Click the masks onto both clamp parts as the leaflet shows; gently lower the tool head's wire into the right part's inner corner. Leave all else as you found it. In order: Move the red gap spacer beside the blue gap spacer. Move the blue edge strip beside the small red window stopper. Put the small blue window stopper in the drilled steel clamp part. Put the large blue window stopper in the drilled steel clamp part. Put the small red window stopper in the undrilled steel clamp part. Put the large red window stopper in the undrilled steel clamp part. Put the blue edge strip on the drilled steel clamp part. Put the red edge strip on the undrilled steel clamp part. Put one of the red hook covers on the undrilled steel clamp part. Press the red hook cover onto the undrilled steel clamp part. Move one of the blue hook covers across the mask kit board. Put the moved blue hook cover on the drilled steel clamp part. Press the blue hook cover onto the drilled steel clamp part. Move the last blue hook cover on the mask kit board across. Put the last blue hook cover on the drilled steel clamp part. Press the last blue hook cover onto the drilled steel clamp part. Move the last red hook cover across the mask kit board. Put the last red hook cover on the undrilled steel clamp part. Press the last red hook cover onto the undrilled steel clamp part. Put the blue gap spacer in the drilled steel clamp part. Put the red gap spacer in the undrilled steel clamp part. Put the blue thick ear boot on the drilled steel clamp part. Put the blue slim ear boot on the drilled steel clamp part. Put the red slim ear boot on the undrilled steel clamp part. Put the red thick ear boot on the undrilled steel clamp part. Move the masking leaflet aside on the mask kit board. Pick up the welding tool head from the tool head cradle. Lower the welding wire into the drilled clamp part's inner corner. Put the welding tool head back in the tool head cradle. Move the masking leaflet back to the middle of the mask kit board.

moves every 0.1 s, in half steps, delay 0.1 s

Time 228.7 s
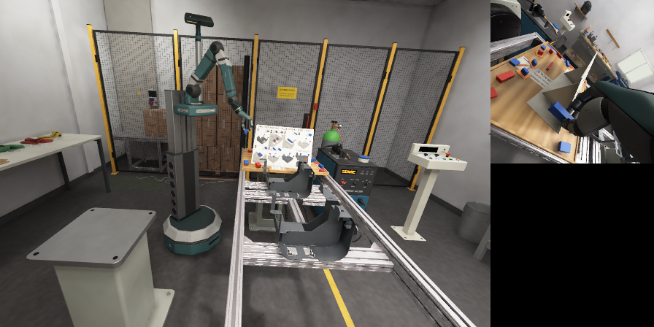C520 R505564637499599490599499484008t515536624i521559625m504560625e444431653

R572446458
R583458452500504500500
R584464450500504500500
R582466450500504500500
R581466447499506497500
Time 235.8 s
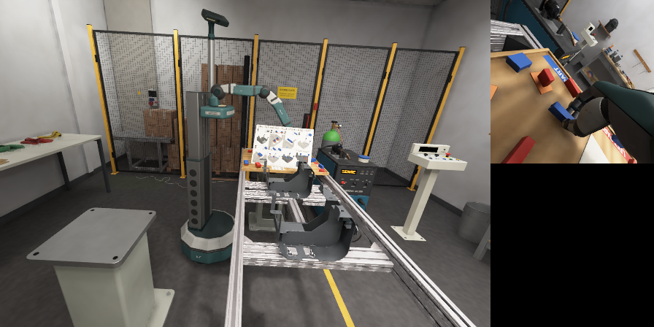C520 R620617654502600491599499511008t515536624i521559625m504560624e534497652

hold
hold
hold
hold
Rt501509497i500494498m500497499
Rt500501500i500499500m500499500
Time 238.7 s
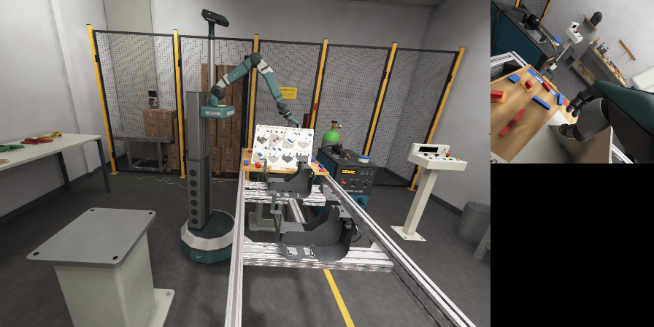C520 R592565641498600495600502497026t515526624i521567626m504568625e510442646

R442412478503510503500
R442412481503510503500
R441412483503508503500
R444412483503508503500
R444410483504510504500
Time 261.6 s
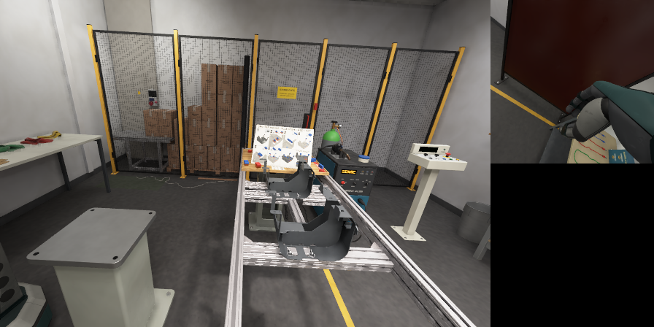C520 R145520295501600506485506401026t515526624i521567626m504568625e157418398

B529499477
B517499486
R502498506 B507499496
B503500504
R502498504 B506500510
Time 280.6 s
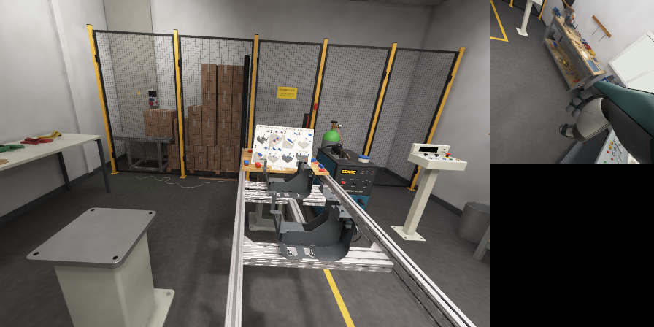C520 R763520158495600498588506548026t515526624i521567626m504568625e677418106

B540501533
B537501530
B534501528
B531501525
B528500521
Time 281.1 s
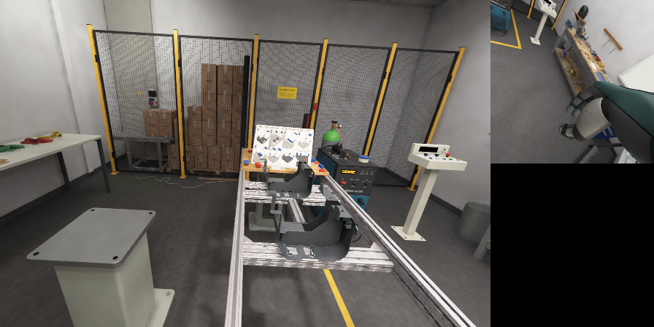C520 R770520180495600497581506558026t515526624i521567626m504568625e689418118

B524500518
R501500497 B520500516
B516500514
R499498498 B512500511
B508500508
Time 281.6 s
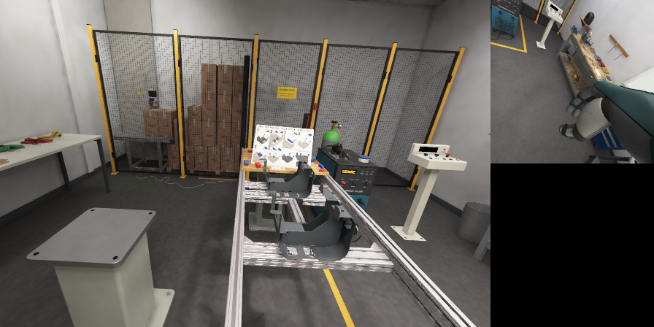C520 R774520194496600496577506563026t515526624i521567626m504568625e699418127

B504500506
B502500504
B503500504
B507500505
B511500506
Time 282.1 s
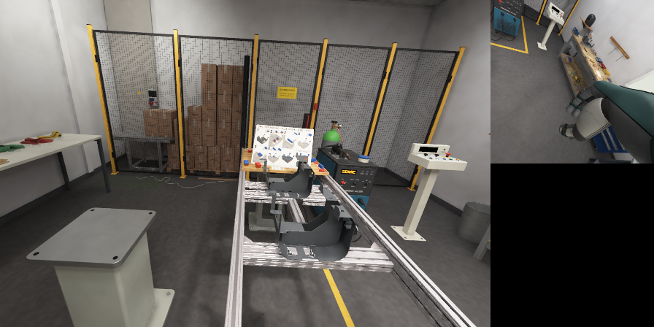C520 R775519197496600497577505564026t515526624i521567626m504568625e700418129

B515500506
B519500507
B523500508
B526500510
B530500511
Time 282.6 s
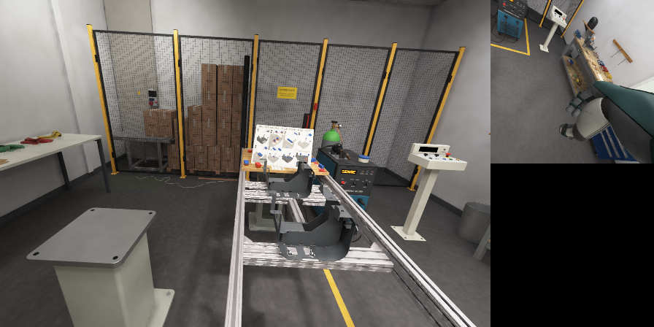C520 R780519207496600496574505567026t515526624i521567626m504568625e708418137

B534500513
B538500515
B540500518
B544501520
R498500501 B547501522
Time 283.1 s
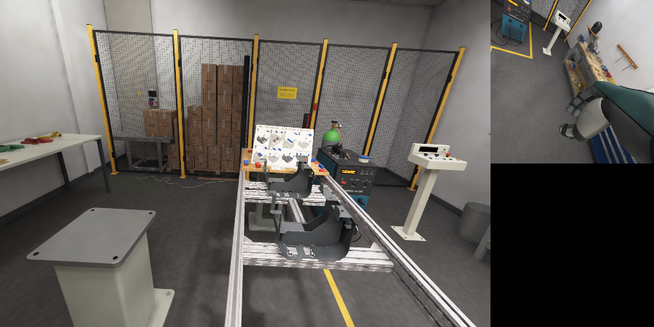C520 R788519224496600496571505571026t515526624i521567626m504568625e719418149

B551501522
B553501523
B556501524
B559501526
B561501527
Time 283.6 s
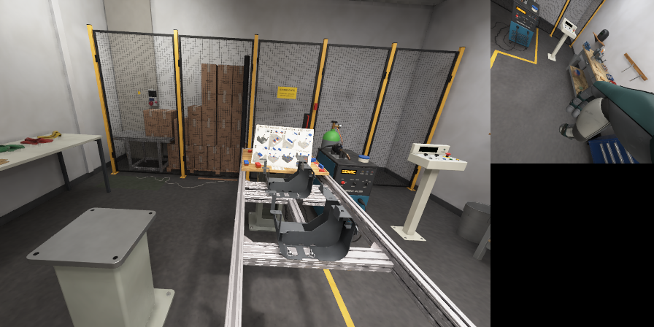C520 R799519253496600496564505576026t515526624i521567626m504568625e736418171

B563502529
B566502530
B568502529
B569502529
B571502531
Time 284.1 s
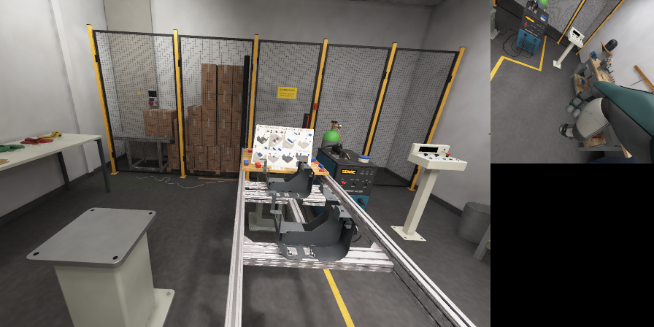C520 R809519293497600496554505584026t515526624i521567626m504568625e758418207

B573502531
B574502532
B575502533
B575502533
B577503534
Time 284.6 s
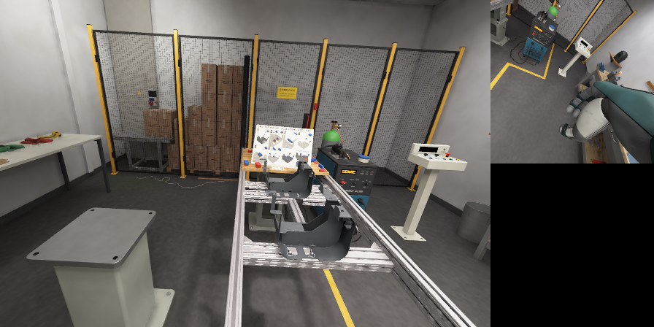C520 R815519335497600495544505590026t515526624i521567626m504568625e775418243

B576503534
B577502532
B576502532
B576503534
R498500500 B576503534
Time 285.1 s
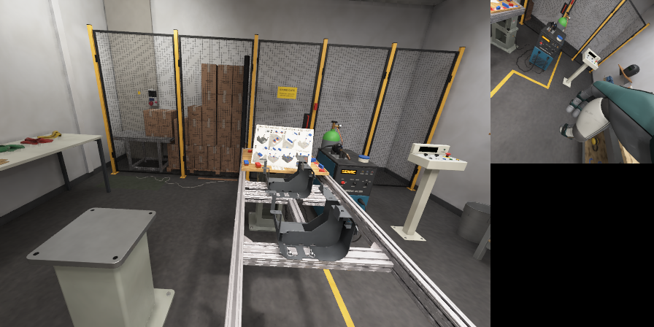C520 R815519379498600495532505595026t515526624i521567626m504568625e787418283

B576502532
B575502531
B574503533
B572503532
B571502529
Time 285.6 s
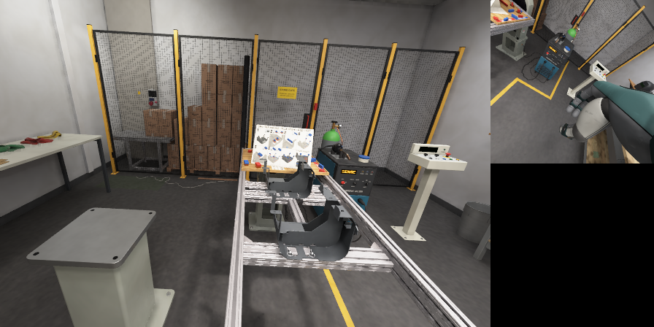C520 R810520422499600495520506598026t515526624i521567626m504568625e794418323

B569502528
B568502530
B566502529
B563502527
B561502526
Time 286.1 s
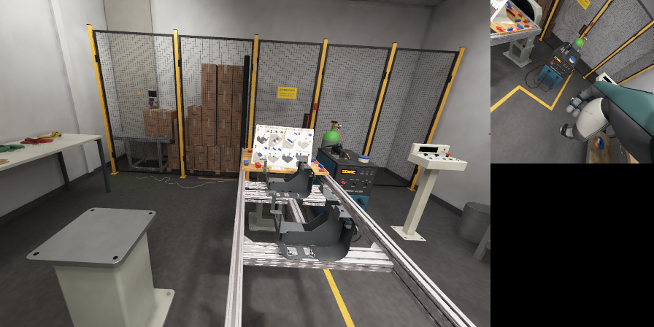C520 R802520460499600494509506599026t515526624i521567626m504568625e797418359

B559502525
B556502523
B553501521
B550501520
B547501520
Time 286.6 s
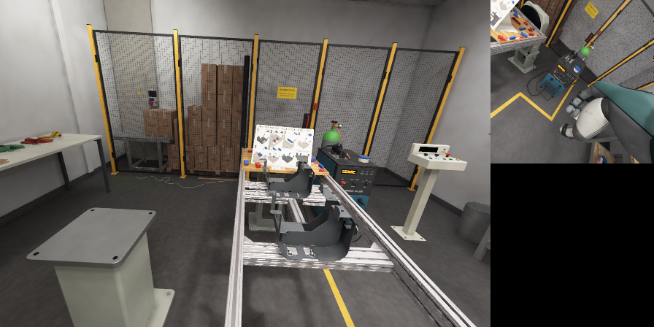C520 R792520487500600494501506600026t515526624i521567626m504568625e796418384

B544501518
R503500499 B541501516
B537501515
B534501513
B530500511
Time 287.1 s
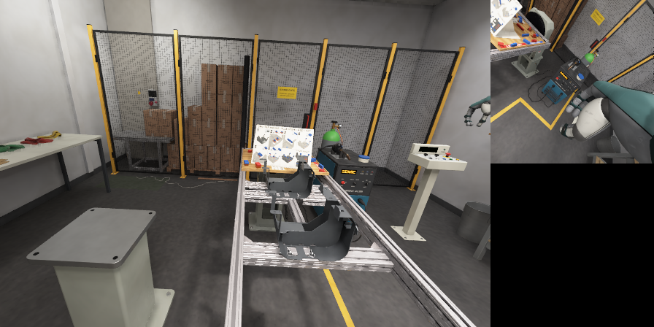C520 R782520511500600494493506600026t515526624i521567626m504568625e793418411

B527500509
B523500509
B519500508
B515500506
B511500505
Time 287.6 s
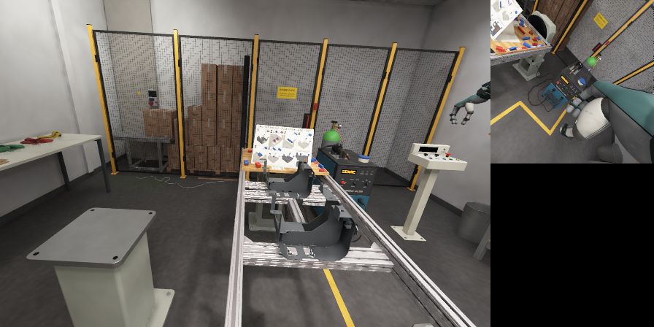C520 R777520522501600494490506599026t515526624i521567626m504568625e791418422

B507500504
hold
B505500504
B513500505
B524500506
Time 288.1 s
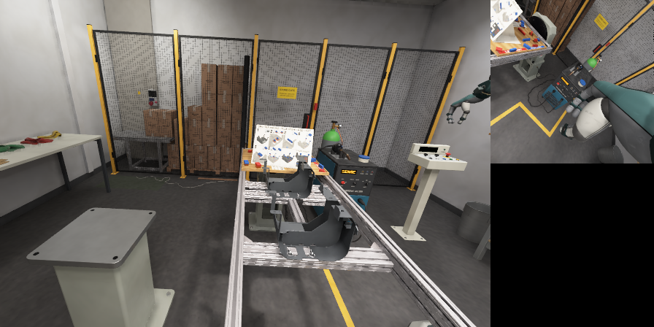C520 R775519524500600495489505599026t515526624i521567626m504568625e790418425

B534500506
B544500508
B552500510
R499500502 B558501513
B563501515
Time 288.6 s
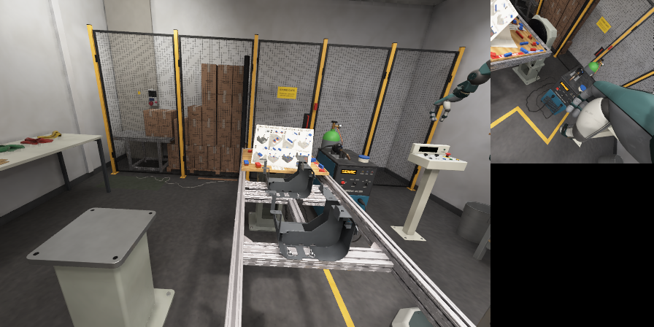C520 R767519549501600495485505599026t515526624i521567626m504568625e786418450

B567501514
B568501514
B567501515
B564501514
B560501513
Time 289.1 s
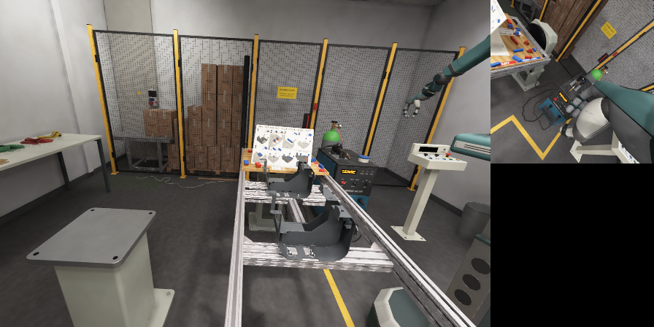C520 R753520583501600495480506598026t515526624i521567626m504568625e778418485

B555501512
B547500510
B537500508
B528500507
B517500505
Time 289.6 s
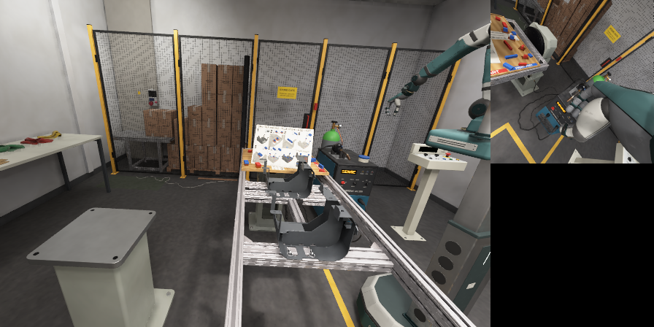C520 R744520604501600494476506597026t515526624i521567626m504568625e772418505

hold
hold
hold
hold
hold
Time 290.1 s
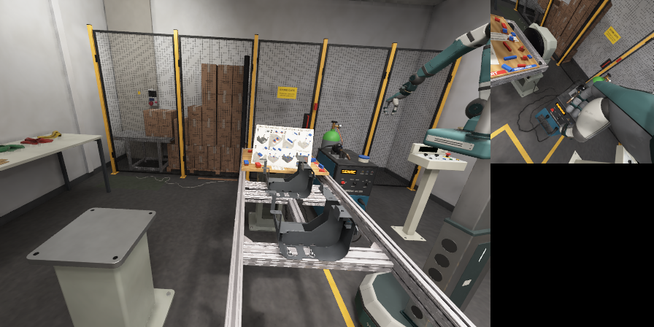C520 R743519606501600495476505597026t515526624i521567626m504568625e771418509

hold
hold
hold
E492499
E470499
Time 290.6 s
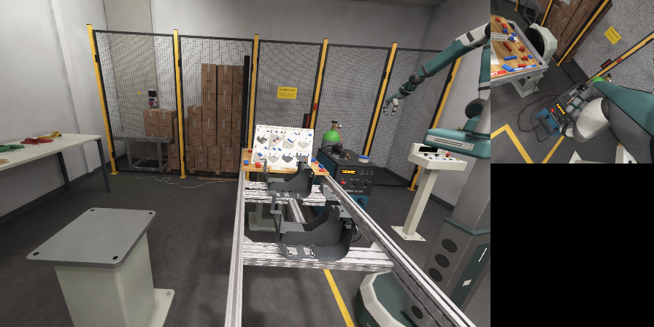C520 R743519606501600495476505597026t515526624i521567626m504568625e771418509

E438499
E404500
E376500
E358500
E353499
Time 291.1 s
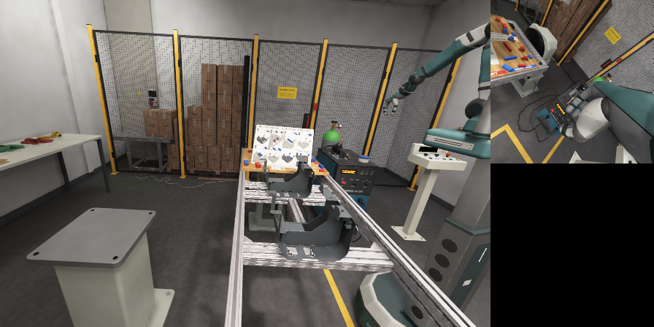C520 R743520606501600495476505597026t515526624i521567626m504568625e771418509

E360499
E379499
E407500
E443500
hold
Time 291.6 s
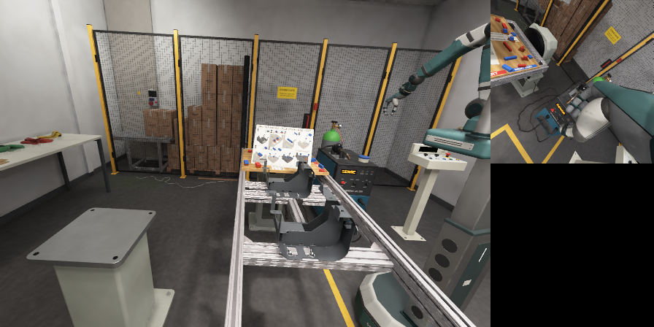C520 R743520606501600495476505597026t515526624i521567626m504568625e771418509

hold
hold
hold
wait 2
R518510513502504499500t500496501i500504500m500503500
R537522528502506499500
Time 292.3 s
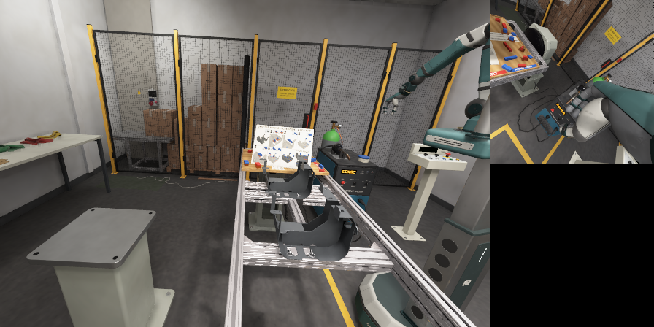C520 R743520606501600495476505597026t515526624i521567626m504568625e771418509

R555534545502510496500t500497500
R568542554502512496500
R577544557502512496500
R582544554504512495500
R585544550504512495500
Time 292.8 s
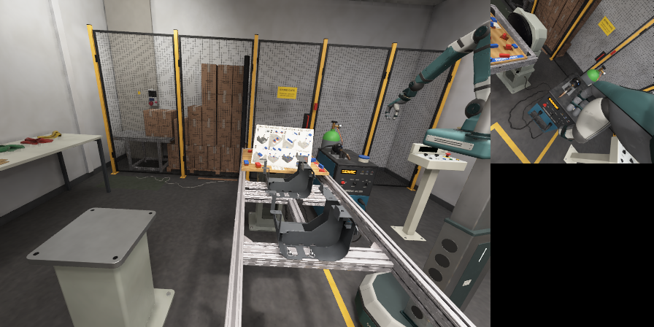C520 R759530619504600496486505599033t515523624i521571626m504571625e772422525

R588544548504512495500
R590544544503512493500
R593542540503510493500
R593542538503512493500
R594542535504512495500
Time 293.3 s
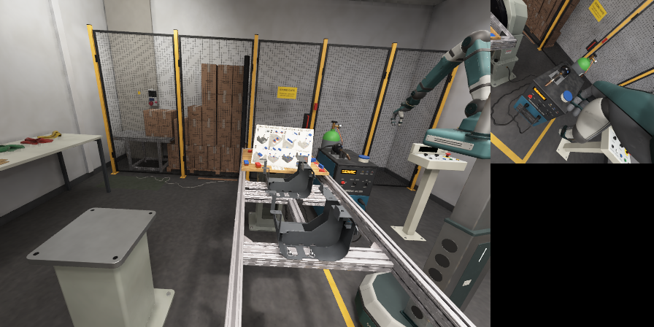C520 R782542631508600497496503600033t515523624i521571626m504571625e778429540

R596542531501512494500
R598540527501510494500
R599540522503510493500
R601540516503512493500
R601538513501512494500
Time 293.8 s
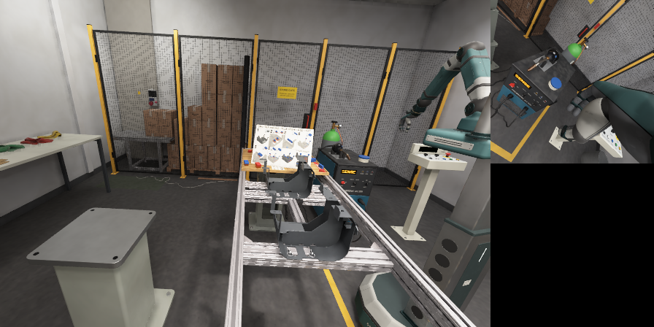C520 R807553638512599497507502600033t515523624i521571626m504571625e789438551

R600538512501512494500
R601538509501510494500
R600538504501510494500
R600538500501510494500
R601538495501510494500
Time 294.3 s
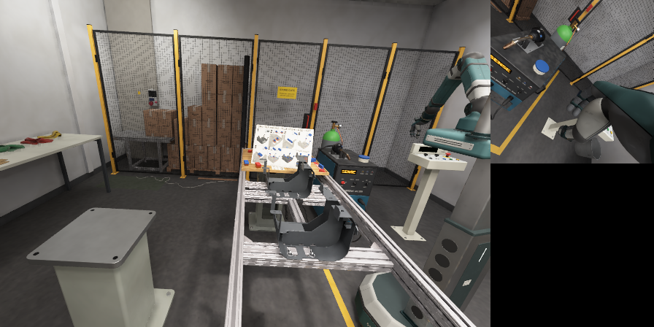C520 R830562640516599496516501599033t515523624i521571626m504571625e798446556

R602536492501510494500
R601536490501510494500
R600536488500510496500
R596536486500510496500
R582530488500508496500
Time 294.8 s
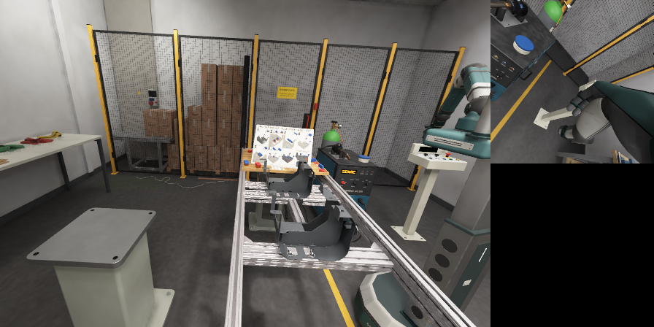C520 R857572638520598494526501597033t515523624i521571626m504571625e811458559

R567524490500506496500
R537514495
R514504496
R502498499502500499500
hold
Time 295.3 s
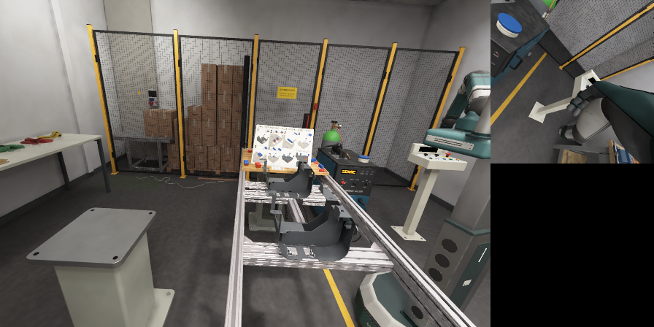C520 R871578636522597493530500595033t515523624i521571626m504571625e818464559

hold
B503500504
B507500511
B512500520
B517500528
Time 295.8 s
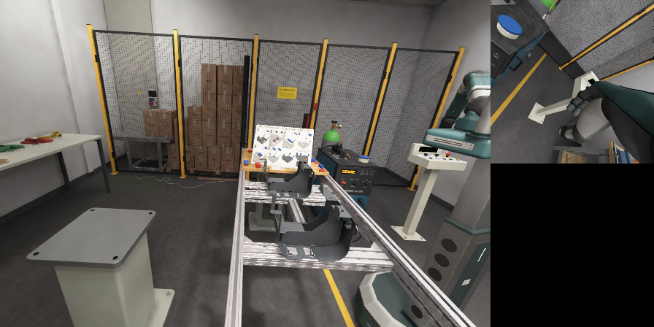C520 R869577639522597493529500596033t515523624i521571626m504571625e817464561

R498500501 B522501536
R498500501 B526501544
R496500502 B530501549
B534502556
B537502563
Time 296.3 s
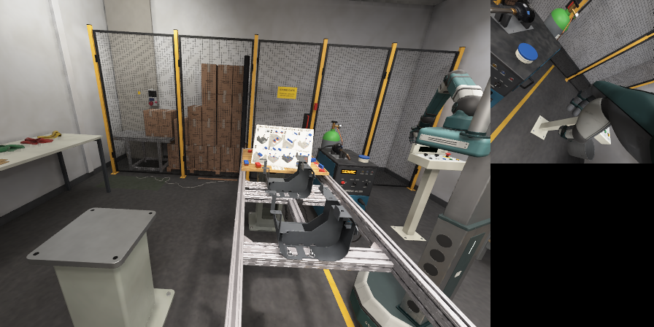C520 R838577665523597497514500599033t515523624i521571626m504571625e796464582

B540503567
R498500501 B544503571
B547503575
B548503577
B549504581
